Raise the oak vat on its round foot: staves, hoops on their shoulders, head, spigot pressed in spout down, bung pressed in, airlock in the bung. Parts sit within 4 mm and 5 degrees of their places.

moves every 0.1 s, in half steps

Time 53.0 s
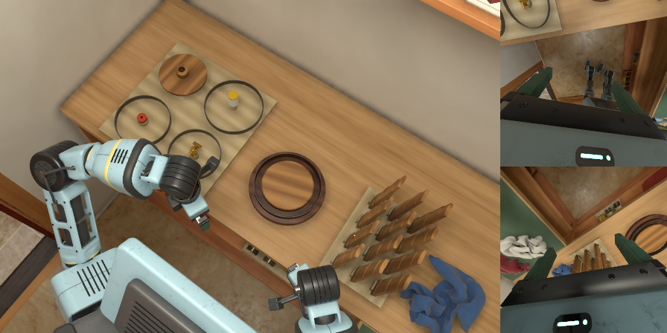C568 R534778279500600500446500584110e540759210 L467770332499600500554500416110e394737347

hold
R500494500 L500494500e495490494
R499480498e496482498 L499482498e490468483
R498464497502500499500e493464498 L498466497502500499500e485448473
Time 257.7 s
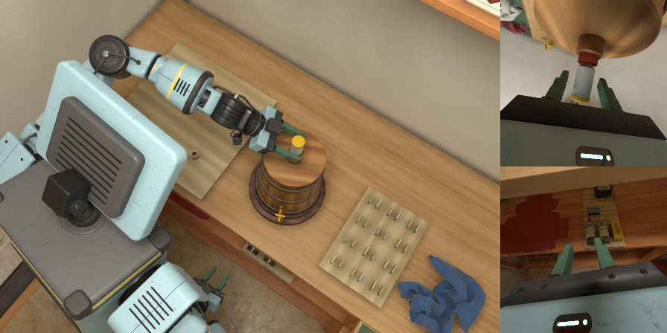C568 R479872309545553572587492451040e505809222 L535772373584550477526500596060e419733416

L500500500
hold
L488492505
L464478510
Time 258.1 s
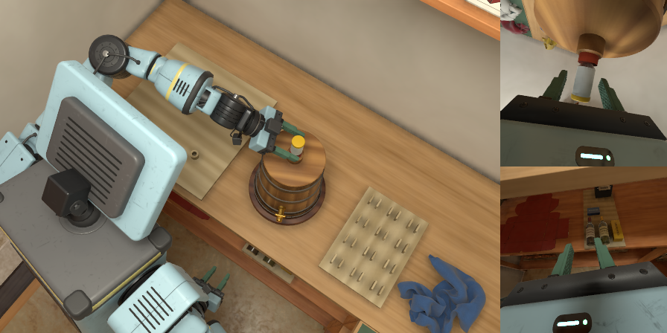C568 R479872309545553572587492451040e505809222 L534772373584550477526500596060e418732417

L439464515
L423454521
L423456521e428468530
L435464517e439472521
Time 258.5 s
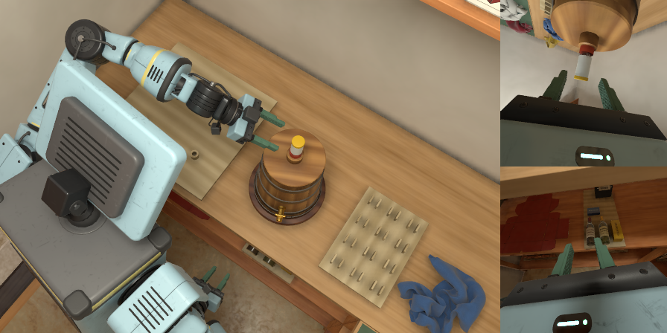C568 R479872309545553572587492451040e505809222 L519763377584549477526500597060e404726423

L458476510e456482514
L481490506
hold
hold
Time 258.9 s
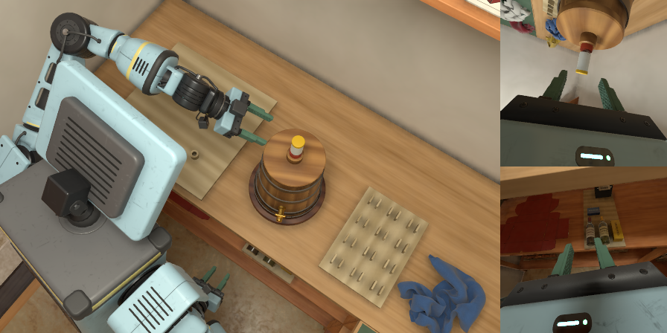C568 R479872309545553572587492451040e505809222 L513759379584550477526500597060e398724425

hold
hold
hold
hold
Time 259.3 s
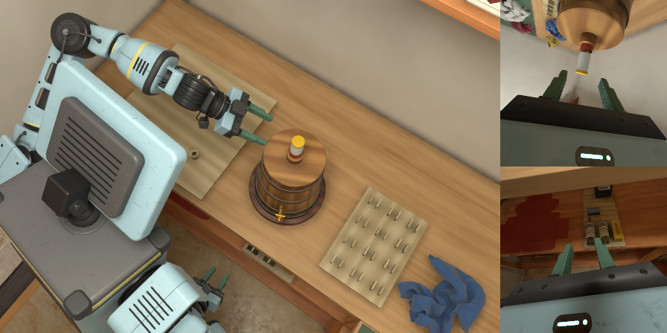C568 R479872309545553572587492451040e505809222 L514760379584550477526500596060e399724425

hold
hold
hold
hold
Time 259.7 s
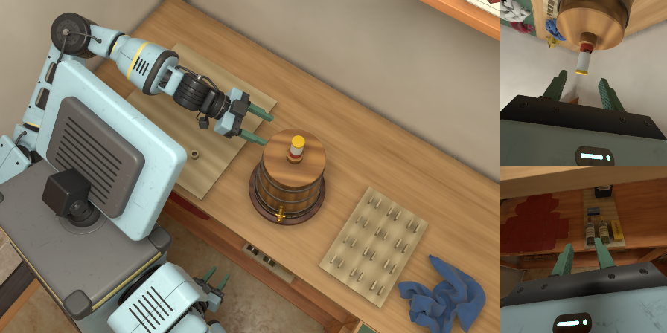C568 R479872309545553572587492451040e505809222 L514760379584550477526500596060e399724425

done
